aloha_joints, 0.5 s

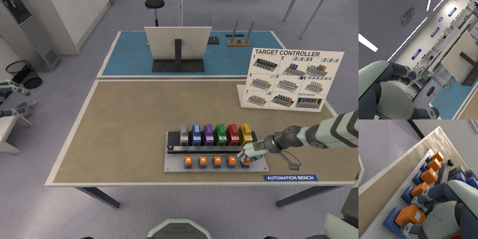R joints 124 37 -9 106 -24 -31 -112, 392 -275 870, 0 2 -100, 5 100 2, 16, tips 12 23 104, 20 51 106, 6 52 105, -9 36 47. L joints 170 29 -66 117 -77 -7 -59, 424 418 1183, 61 -22 -76, -71 27 -65, 34, tips 13 -16 104, 20 -63 105, 5 -63 105, -8 -34 55. Torso joints 767. Base. Head 0 53. Camera 126 1 1493, 61 0 -80, 0 -100 0
[2.969, 0.514, -1.149, 2.042, -1.345, -0.129, -1.032, 0.42, 0.013, -0.016, 0.104, 0.020, -0.063, 0.105, 0.005, -0.063, 0.105, -0.008, -0.034, 0.055, 2.173, 0.643, -0.163, 1.846, -0.420, -0.539, -1.958, 0.20, 0.012, 0.023, 0.104, 0.020, 0.051, 0.106, 0.006, 0.052, 0.105, -0.009, 0.036, 0.047, 0.767, 0.000, 0.000, 0.000, -0.002, 0.918]

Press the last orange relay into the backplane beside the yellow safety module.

[2.964, 0.512, -1.139, 2.038, -1.339, -0.124, -1.026, 0.43, 0.013, -0.016, 0.104, 0.020, -0.063, 0.105, 0.005, -0.063, 0.105, -0.008, -0.034, 0.055, 2.110, 0.655, -0.143, 1.810, -0.431, -0.534, -1.968, 0.00, 0.021, 0.073, 0.066, 0.014, 0.022, 0.088, 0.004, 0.026, 0.088, -0.009, 0.036, 0.047, 0.766, 0.000, 0.000, 0.000, -0.002, 0.917]
